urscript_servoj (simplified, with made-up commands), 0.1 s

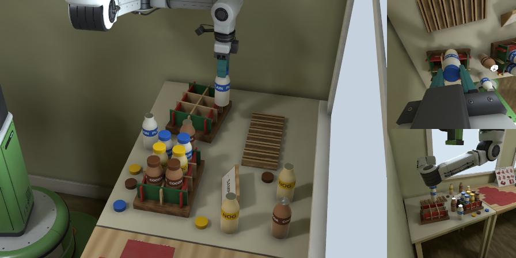R joints -81 71 88 106 -72 -97 -10, 710 185 1048, 0 0 -100, -24 -97 0, 39. Torso joints 563. Base. Camera 627 -1355 2029, -1 78 -63, 100 1 0
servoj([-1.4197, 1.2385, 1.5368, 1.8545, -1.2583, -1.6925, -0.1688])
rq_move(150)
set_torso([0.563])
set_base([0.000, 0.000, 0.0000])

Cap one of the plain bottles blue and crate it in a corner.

servoj([-1.5206, 1.2519, 1.5391, 1.8124, -1.2686, -1.6736, -0.0440])
rq_move(177)
set_base([0.000, 0.000, 0.0001])
